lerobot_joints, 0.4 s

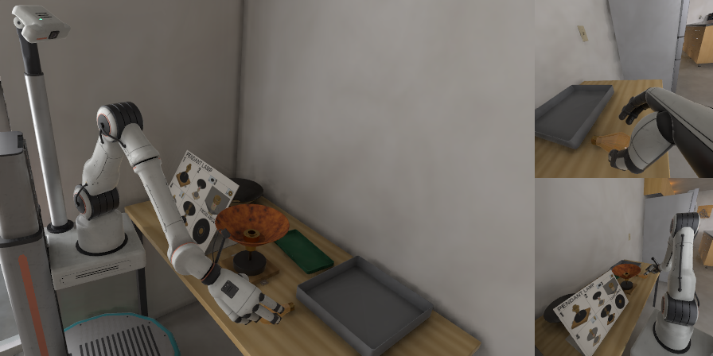R joints 68 24 121 114 34 -94, 439 -515 86, 69 11 -71, 15 -99 -1, 70, tips 21 20 177, 34 112 178, 9 112 178, -14 58 88, -31 57 79. Torso joints 458. Camera -58 -1252 905, 48 77 -42, 86 -50 8
{"j1.pos": 68.2, "j2.pos": 24.0, "j3.pos": 121.4, "j4.pos": 113.7, "j5.pos": 33.7, "j6.pos": -94.1, "grip.pos": 51, "thumb_x.pos": 21.1, "thumb_y.pos": 20.4, "thumb_z.pos": 176.6, "index_x.pos": 34.1, "index_y.pos": 111.5, "index_z.pos": 178.1, "middle_x.pos": 9.1, "middle_y.pos": 112.0, "middle_z.pos": 177.9, "ring_x.pos": -14.0, "ring_y.pos": 57.6, "ring_z.pos": 87.6, "little_x.pos": -31.3, "little_y.pos": 56.8, "little_z.pos": 79.1, "t1.pos": 457.6}

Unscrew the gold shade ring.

{"j1.pos": 66.4, "j2.pos": 10.5, "j3.pos": 122.0, "j4.pos": 88.4, "j5.pos": 22.0, "j6.pos": -62.1, "grip.pos": 52, "thumb_x.pos": 21.2, "thumb_y.pos": 20.3, "thumb_z.pos": 176.6, "index_x.pos": 34.0, "index_y.pos": 111.7, "index_z.pos": 178.1, "middle_x.pos": 9.2, "middle_y.pos": 112.0, "middle_z.pos": 177.9, "ring_x.pos": -13.9, "ring_y.pos": 57.5, "ring_z.pos": 93.0, "little_x.pos": -30.6, "little_y.pos": 56.4, "little_z.pos": 82.8, "t1.pos": 457.5}
